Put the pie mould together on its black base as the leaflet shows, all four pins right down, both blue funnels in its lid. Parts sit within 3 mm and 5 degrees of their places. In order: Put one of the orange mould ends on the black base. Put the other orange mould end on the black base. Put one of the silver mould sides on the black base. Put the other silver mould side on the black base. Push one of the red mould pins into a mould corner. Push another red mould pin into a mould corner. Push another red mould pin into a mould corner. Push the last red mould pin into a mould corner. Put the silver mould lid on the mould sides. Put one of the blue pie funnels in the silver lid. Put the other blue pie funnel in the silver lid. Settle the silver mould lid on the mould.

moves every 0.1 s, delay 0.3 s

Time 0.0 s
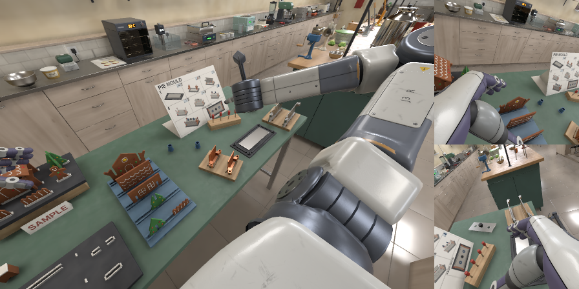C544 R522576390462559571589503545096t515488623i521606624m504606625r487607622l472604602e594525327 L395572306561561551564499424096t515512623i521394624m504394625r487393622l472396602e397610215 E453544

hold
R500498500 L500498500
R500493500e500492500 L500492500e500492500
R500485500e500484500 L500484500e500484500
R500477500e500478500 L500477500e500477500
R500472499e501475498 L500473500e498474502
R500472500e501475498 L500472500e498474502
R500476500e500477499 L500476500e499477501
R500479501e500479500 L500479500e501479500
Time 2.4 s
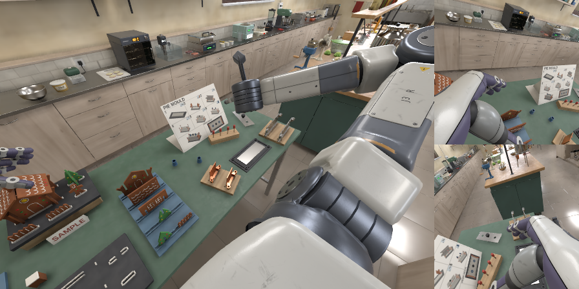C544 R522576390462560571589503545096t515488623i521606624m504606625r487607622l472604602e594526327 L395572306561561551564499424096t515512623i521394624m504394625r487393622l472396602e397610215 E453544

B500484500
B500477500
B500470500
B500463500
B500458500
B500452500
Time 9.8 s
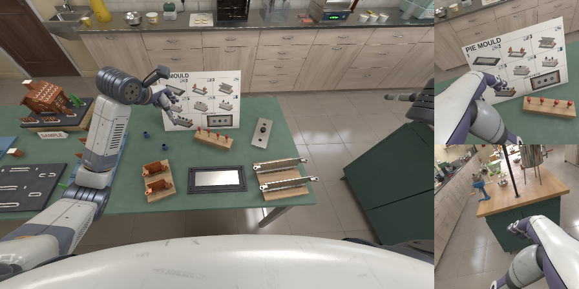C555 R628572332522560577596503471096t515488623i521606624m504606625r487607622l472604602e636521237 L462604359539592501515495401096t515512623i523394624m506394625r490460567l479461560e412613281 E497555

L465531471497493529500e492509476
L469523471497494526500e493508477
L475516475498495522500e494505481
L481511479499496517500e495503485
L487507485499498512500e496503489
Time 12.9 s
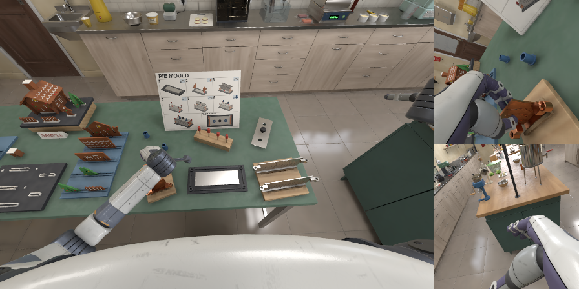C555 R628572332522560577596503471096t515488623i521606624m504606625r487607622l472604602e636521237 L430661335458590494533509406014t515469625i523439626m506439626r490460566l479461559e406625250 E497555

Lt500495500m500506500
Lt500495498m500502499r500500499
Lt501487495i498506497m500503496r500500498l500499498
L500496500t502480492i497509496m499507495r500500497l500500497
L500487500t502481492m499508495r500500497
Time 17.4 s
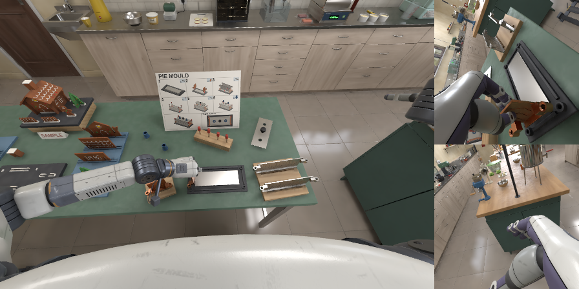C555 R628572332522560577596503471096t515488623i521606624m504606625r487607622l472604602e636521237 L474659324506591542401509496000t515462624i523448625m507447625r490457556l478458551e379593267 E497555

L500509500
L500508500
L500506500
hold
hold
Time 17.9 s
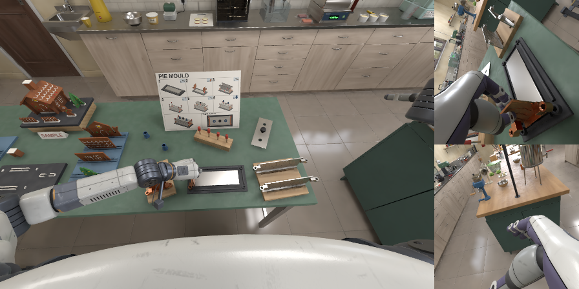C555 R628572332522560577596503471096t515488623i521606624m504606625r487607622l472604602e636521237 L475662324504591542401509491000t516462624i523448625m507447625r490457556l478458551e380597265 E497555

hold
Lt502490497i499505498m499504498
Lt500501500i500501500m500501500
Lt500502500i500498500m500498500
Lt500504500i500496500m500496500
Lt500509500i500489500m500488500r500501502l500501501
Lt500514500i500481500m500484500r500503503l501503503
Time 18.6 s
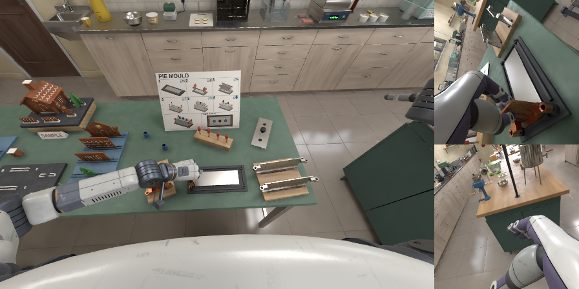C555 R628572332522560577596503471096t515488623i521606624m504606625r487607622l472604602e636521237 L475664324505591542401509491000t515462624i523448626m507447625r490457556l478458551e380597265 E497555

Lt500510500i500486500r500502506l501502505
L500500500m499494500r500501504
Li501499500l500500502
Lr500500502l500500502
L500496500
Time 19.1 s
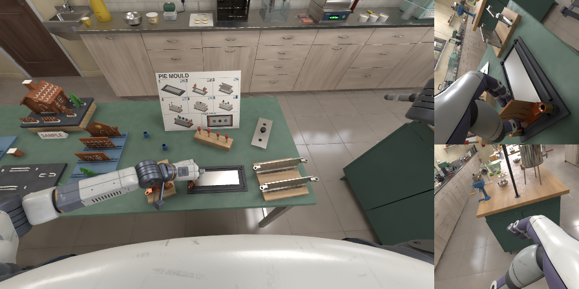C555 R628572332522560577596503471096t515488623i521606624m504606625r487607622l472604602e636521237 L475664324505591542401509491030t515476624i523431626m507431625r490460559l479461554e380597265 E497555

L500489500r500500502l500500502
L499479500r500500502l500500502
L498470500500501500500r500500502
L493471498500506500500r500500502l501500502
L484480496499512501500
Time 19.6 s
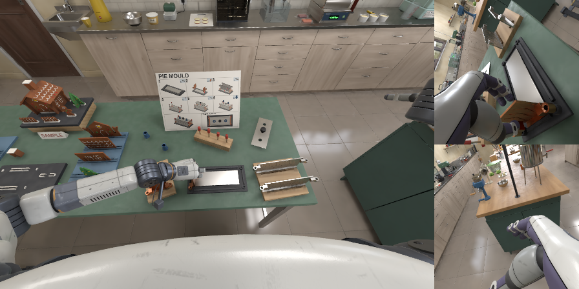C555 R628572332522560577596503471096t515488623i521606624m504606625r487607622l472604602e636521237 L474661324504591542401509491032t515477624i524430626m506430625r490460564l478461558e380597265 E497555

L478490495499517500500
L477495496499518500500e486462508
L478498496499518500500
L480500496499519500500
L482500496499520500500
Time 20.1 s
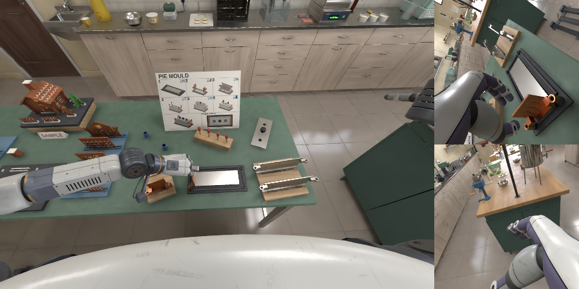C555 R628572332522559577596503471096t515488623i521606624m504606625r487607622l472604602e636521238 L468651322512591540401509509032t515477624i524430626m506430625r490460566l479461560e373583268 E497555

L483500496499520500500
L483500496499519500500
L483501496499519500500
L483501497500519500500
L484501497500519500500
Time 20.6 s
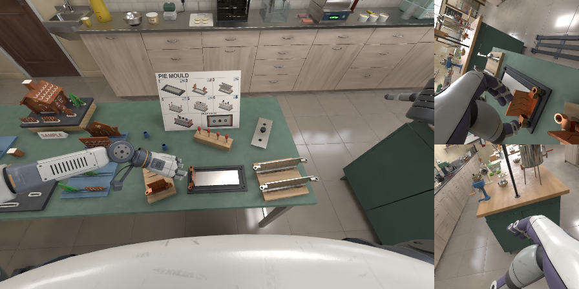C555 R628572332522560577596503471096t515488623i521606624m504606625r487607622l472604602e636521238 L459650319523591533409508541032t515477624i524430626m506430625r490460566l479461560e370576267 E497555

L483501496499519500500e503498507
L483501496499519500500
L483501497499519500500
L483501496499519501500
L481501496500519501500
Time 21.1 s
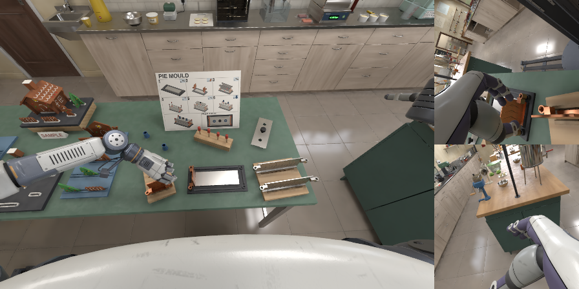C555 R628572332522559577596503471096t515488623i521606624m504606625r487607622l472604602e636521237 L451651317533591523427509568032t515477624i524430626m506430625r490460566l479461560e371577268 E497555

L480501496500519501500
L480502496499518501500
L480502495499516501500
L484502496500511501500
L492500498500506500500
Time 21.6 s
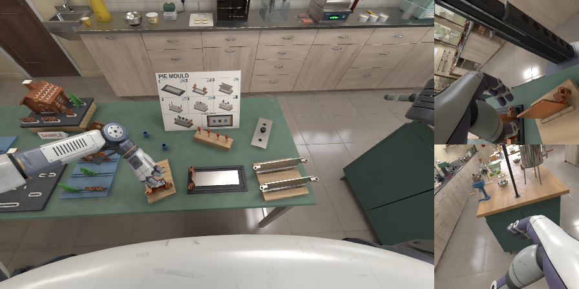C555 R628572332522560577596503471096t515488623i521606624m504606625r487607622l472604602e636521238 L441651315539592511454509588032t515477624i524430626m506430625r490460566l479461560e373577272 E497555

L498500500
L500500500
hold
L500501500t500495500i500506500m500505500
L501508501
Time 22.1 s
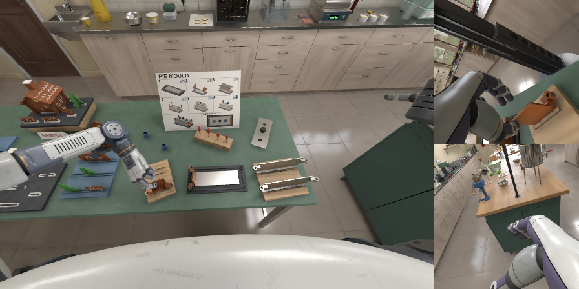C555 R628572332522560577596503471096t515488623i521606624m504606625r487607622l472604602e636521238 L436652313539592505466510594032t515477624i524430626m506430625r490460566l479461560e373577273 E497555

L502515501t500495500i500506500m500505500e505505506
L501519501t500495500i500506500m500505500e505505506
L500519501t500496500i500506500m500505500
L500515501t500496500i500506500m500505500
L500511500t500496500i500507500m500505500
Lt500495500i500507500m500505500
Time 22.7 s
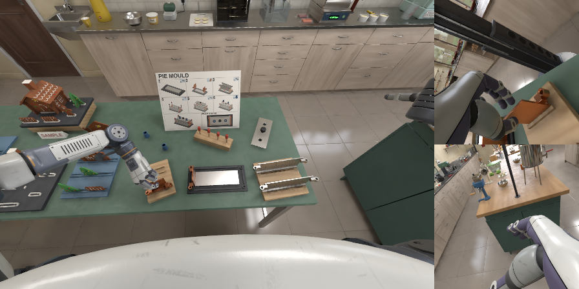C555 R628572332522560577596503471096t515488623i521606624m504606625r487607622l472604602e636521237 L437657313539592505466510593018t515470624i524438626m506437625r490460566l479461560e375578275 E497555

Lt500495500i500507499m500505500
L500500500t500495500m500505500
Li499502500m500505500
Lt500496499i499503499m500501499
Lt501489496i497508497m500504497r500500498l500500498
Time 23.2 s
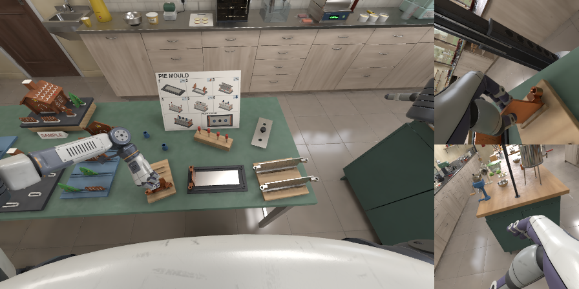C555 R628572332522560577596503471096t515488623i521606624m504606625r487607622l472604602e636521237 L437661314539592505466510593004t515464625i524447626m506444625r490460566l479461560e376580276 E497555

Lt502482492i497511495m499507495r500500497l500500497
Lt502480492i497511495
Li497512495m499508496r500500497l501500497
L500498500r500500497
L500491500l501499498
L501481501r500500497l500500498
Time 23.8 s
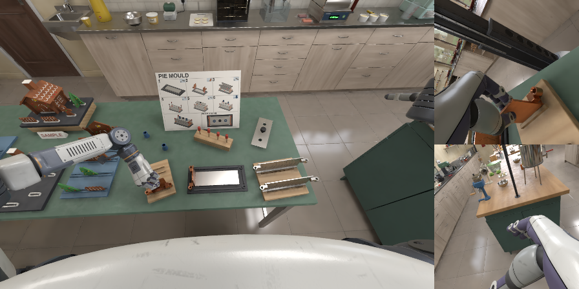C555 R628572332522560577596503471096t515488623i521606624m504606625r487607622l472604602e636521237 L437661313539592505466510593000t515462624i524448626m506447624r490460563l479461557e376580276 E497555

L507469501501498500500
L517462502500495500500r500499497l500500498
L532463504500489500500
L545470505500484500500e501492506
L553480506500482500500r499499499l500499499
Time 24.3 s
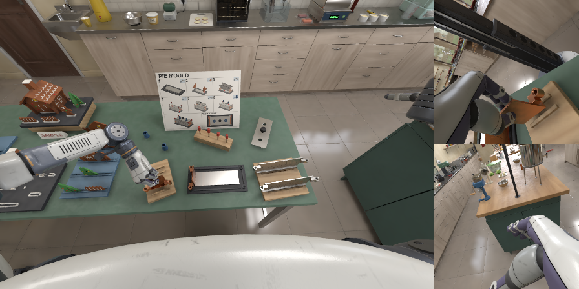C555 R628572332522560577596503471096t515488623i521606624m504606625r487607622l472604602e636521237 L438653314539592506464509593000t515462624i524449626m506447625r491460559l479461554e375578274 E497555

L554488507500481499500
L553494507500480499500
L550497506500479499500r500499499l500499499
L549498506500479499500e513505515
L548498505501480499500e515503517
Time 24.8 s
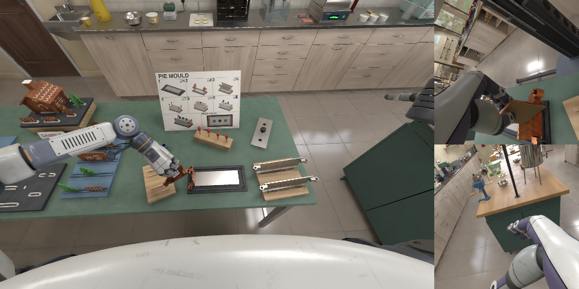C555 R628572332522560577596503471096t515488623i521606624m504606625r487607622l472604602e636521237 L459642317536592515442509581000t515462624i524449626m506447625r490458557l479459552e375576277 E497555

L547498506501480500500e518502520
L547498506501480500500e520501522
L548499507500480500500
L548498507501480499500
L550501506501480499500
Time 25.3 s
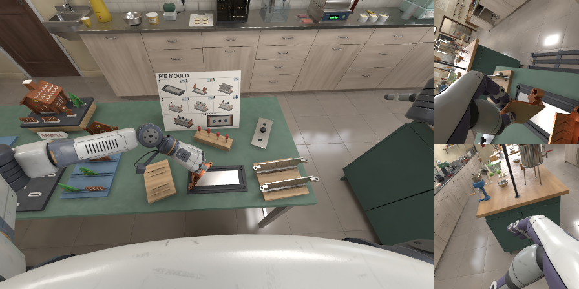C555 R628572332522559577596503471096t515488623i521606624m504606625r487607622l472604602e636521238 L485641321527592528416509553000t515462624i524449626m506447625r490458556l478458551e383578285 E497555

L552503506501481500500
L553512507500481500500
L551521508501481500500
L540532506501482500500
L527537504501486500500
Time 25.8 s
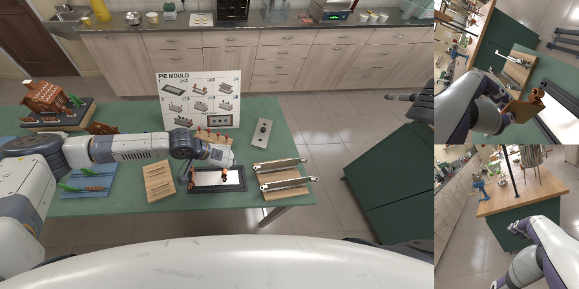C555 R628572332522560577596503471096t515488623i521606624m504606625r487607622l472604602e636521237 L510641324516592535403509522000t515462624i524449626m506447625r490458556l478458551e398583297 E497555

L514536502501491500500
L505526501
L501515500
Lm500507497
hold
